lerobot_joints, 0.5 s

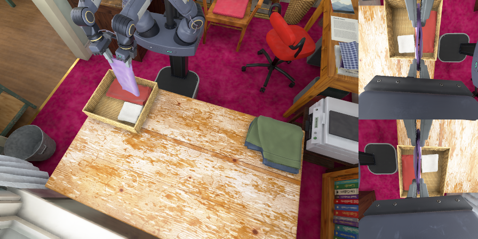R joints -43 36 -46 75 16 75 -96, 529 -115 1145, 6 19 -98, 99 8 8, 7. L joints -57 52 -59 66 -146 -80 89, 530 -14 1145, 5 -20 -98, -99 9 -7, 7. Torso joints 566. Base. Camera 1038 457 1837, -38 -16 -91, -31 95 -4
{"right_j1.pos": -42.5, "right_j2.pos": 36.1, "right_j3.pos": -45.5, "right_j4.pos": 75.0, "right_j5.pos": 16.3, "right_j6.pos": 75.1, "right_j7.pos": -95.6, "right_grip.pos": 6, "left_j1.pos": -56.6, "left_j2.pos": 52.1, "left_j3.pos": -59.4, "left_j4.pos": 66.4, "left_j5.pos": -145.7, "left_j6.pos": -80.4, "left_j7.pos": 89.3, "left_grip.pos": 6, "t1.pos": 566.2, "forward.pos": 0.0, "left.pos": 0.0, "turn_left.pos": 0.0}

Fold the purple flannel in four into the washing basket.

{"right_j1.pos": -42.7, "right_j2.pos": 36.1, "right_j3.pos": -45.6, "right_j4.pos": 75.2, "right_j5.pos": 16.1, "right_j6.pos": 75.1, "right_j7.pos": -95.5, "right_grip.pos": 7, "left_j1.pos": -56.8, "left_j2.pos": 52.0, "left_j3.pos": -59.5, "left_j4.pos": 66.7, "left_j5.pos": -145.8, "left_j6.pos": -80.3, "left_j7.pos": 89.2, "left_grip.pos": 7, "t1.pos": 566.2, "forward.pos": 40.3, "left.pos": -114.0, "turn_left.pos": -0.1}
